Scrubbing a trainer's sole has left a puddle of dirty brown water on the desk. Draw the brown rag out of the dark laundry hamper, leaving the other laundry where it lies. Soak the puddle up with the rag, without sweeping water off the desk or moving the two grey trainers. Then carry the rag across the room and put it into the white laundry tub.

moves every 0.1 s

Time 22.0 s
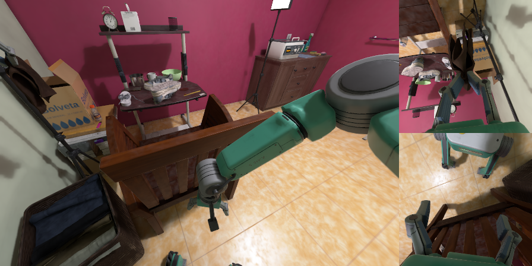C538 R501634301500600500400500505116e565525309 L346523348464576553417500444007e408455250 E503538

E331463
L501498499 E337464
E350467
E371472
E397478
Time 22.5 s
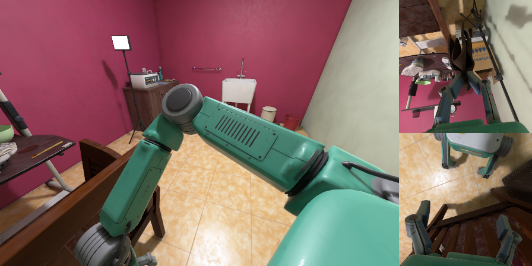C528 R448638279500600500427500431116e486529331 L306527200436576511483500401007e421459177 E456528

E429485
hold
hold
hold
hold
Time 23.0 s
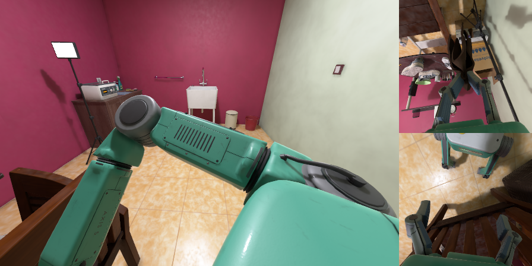C526 R440639268500600500441500419116e467530327 L315528165436576499502500400007e432460163 E446526

hold
hold
hold
hold
hold
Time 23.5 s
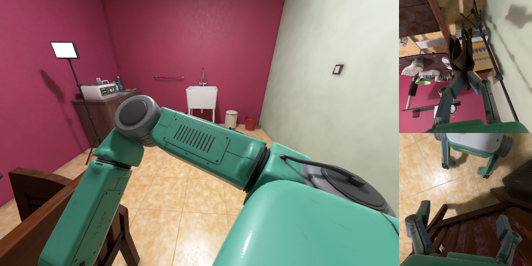C526 R440639268500600500441500419116e467530327 L315528164436576499502500400007e432460163 E446526

B502497500
B505493501
B508488501
B511483501
B513479501
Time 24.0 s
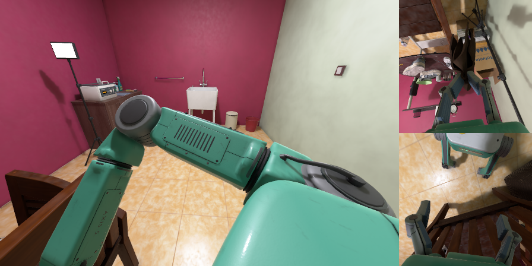C525 R440639269500600500441500419116e468530327 L315528165436576499502500400007e433460163 E446526

B516475502
B519471502
B522468503
B524464503
B526461503
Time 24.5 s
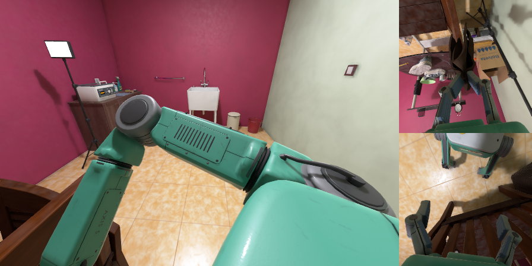C525 R440639269500600500441500419116e468530326 L315528165436576499502500400007e433460162 E446526

B528457503
B530454504
B532450504
B534448504
B536445504
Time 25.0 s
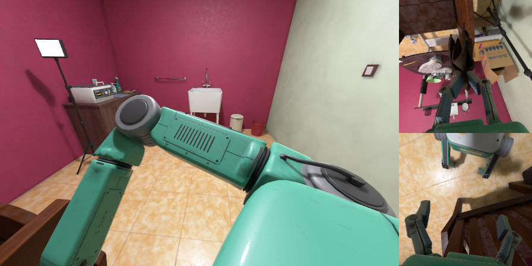C525 R440639269500600500441500419116e468530328 L315528165436576499502500400007e433460164 E446526

B538444504
B539441504
B540440505
B541438505
B541437505
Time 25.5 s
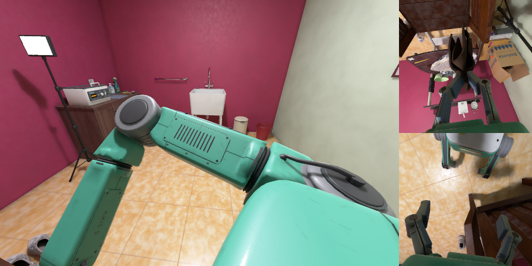C526 R440639269500600500441500419116e468530324 L315528165436576499502500400007e432460160 E446526

B542436505
B542436505
B542436504
B542435504
B543436505
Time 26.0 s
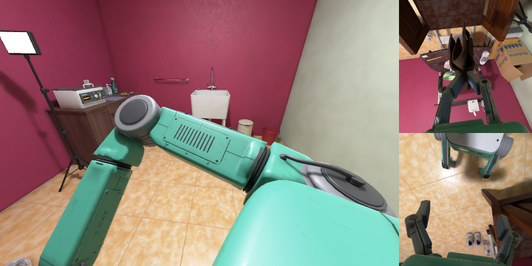C526 R440639269500600500441500419116e468530327 L315528164436576499502500400007e432460163 E446526

B543436505
B542437505
B540439505
B539441505
B538443504
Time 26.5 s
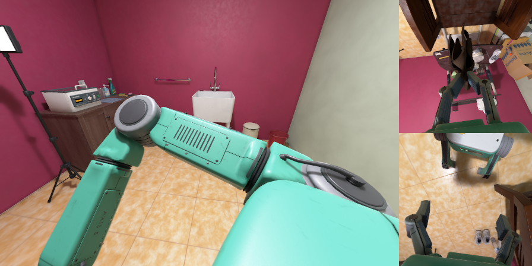C526 R440639268500600500441500419116e467530323 L315528164435576499502500400007e431460159 E446526

B537444504
B535447504
B533449504
B531452503
B529455503
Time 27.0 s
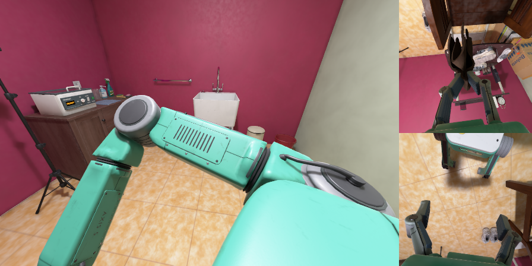C526 R440639268500600500441500419116e467530324 L315528164436576499502500400007e431460160 E446526

B527459503
B525462503
B523466503
B520470503
B517474502
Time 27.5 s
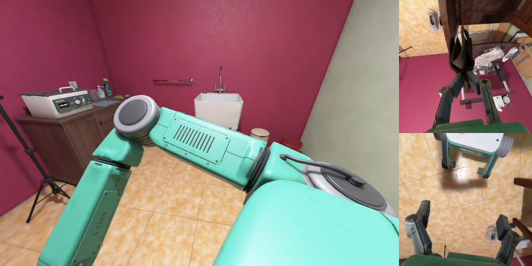C526 R439639268500600500441500419116e467530324 L315528164436576499502500400007e431460160 E446526

B514478501
B512482501
B509486501
B506490501
B503495501
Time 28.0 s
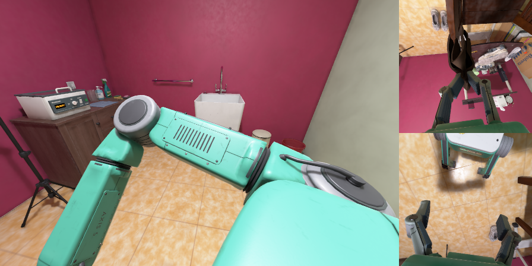C526 R439639268500600500441500419116e467530326 L315528164436576499502500400007e431460161 E446526

hold
hold
hold
hold
hold
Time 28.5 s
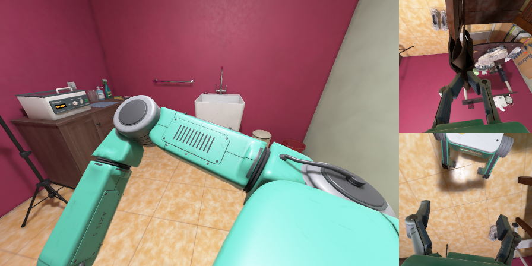C526 R440639268500600500441500419116e467530327 L315528164436576499502500400007e431460163 E446526

hold
hold
hold
hold
hold
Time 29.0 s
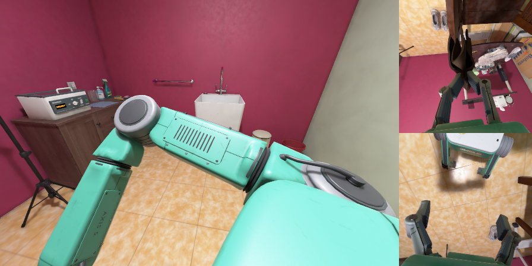C526 R440639268500600500441500419116e467530327 L315528164436576499502500400007e432460163 E446526

hold
hold
E507501
E527503
E556505
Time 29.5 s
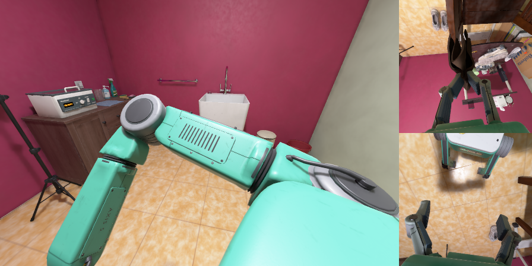C526 R442639271500600500437500422116e473530329 L312528174436576502497500400007e428460167 E449526

E588508
E618512
E641514
E656516
E662516
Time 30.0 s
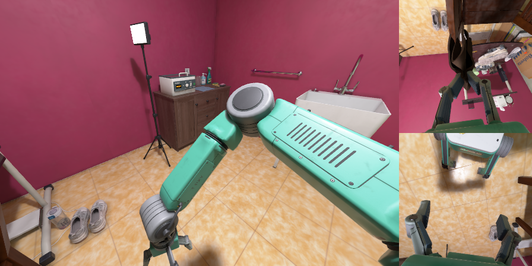C530 R481637297500600500403500478116e540528323 L319526301451576541436500423007e405458223 E487530

L501498499 E660516
E648515
E626513
E598510
E564506
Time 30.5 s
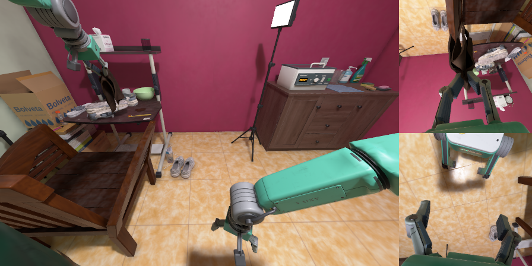C534 R527636294500600500409500542116e590527278 L401525397487576563402500479007e422457282 E525534

hold
hold
hold
hold
hold
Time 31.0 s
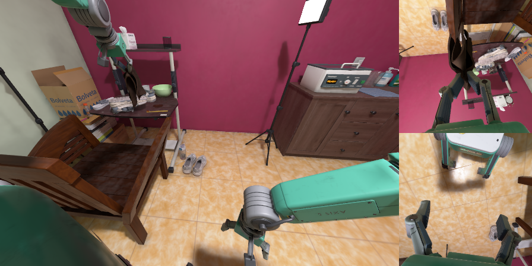C534 R535636290500600500415500553116e595527267 L422525407494576564400500491007e429457291 E532534

hold
hold
B502500501
B507501502
B514502505
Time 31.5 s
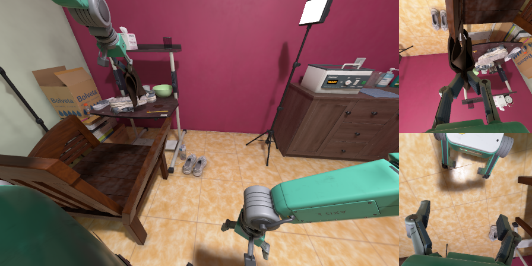C534 R535635290500600500415500553116e595527267 L422524407494576564400500491007e429457291 E532534

B521503507
B527503510
B534504512
B541505514
B547506516
